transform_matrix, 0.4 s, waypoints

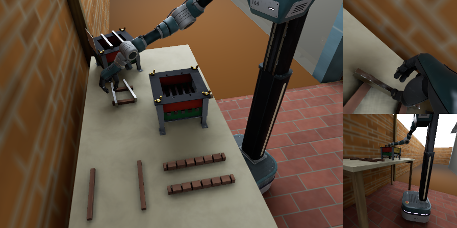R 640 -384 860, 10 -2 -99, 97 -23 11, 22, tips 15 29 124, 24 65 125, 6 66 126, -10 40 66, -21 39 59. Base. Camera 851 637 1594, -35 -64 -68, -86 51 -4
matrix: 0.230 0.968 0.104 0.640 0.973 -0.229 -0.021 -0.384 0.004 0.106 -0.994 0.860; gripper: 0.022; thumb: 0.015 0.029 0.124; index: 0.024 0.065 0.125; middle: 0.006 0.066 0.126; ring: -0.010 0.040 0.066; little: -0.021 0.039 0.059
base: 0.000 0.000 0.000

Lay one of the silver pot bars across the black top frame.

matrix: 0.236 0.965 0.112 0.638 0.972 -0.236 -0.019 -0.382 0.008 0.113 -0.994 0.838; thumb: 0.015 0.028 0.124; index: 0.024 0.065 0.126; middle: 0.006 0.065 0.126; ring: -0.009 0.040 0.067
base: 0.000 0.000 0.001
